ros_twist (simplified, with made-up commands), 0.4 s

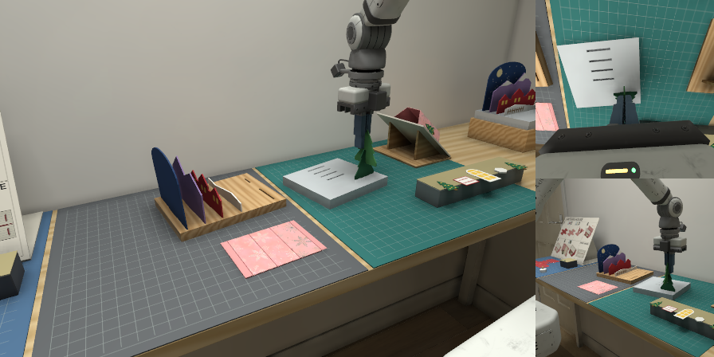R 611 -139 100, 0 1 -100, 10 -99 -1, 2. Camera 39 400 357, 81 -43 -40, -49 -87 -5

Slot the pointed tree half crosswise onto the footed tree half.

twist: {linear: {x: 0.001, y: 0.000, z: -0.025}, angular: {x: 0.00, y: 0.00, z: 0.00}}
gripper: {position: 0.000}
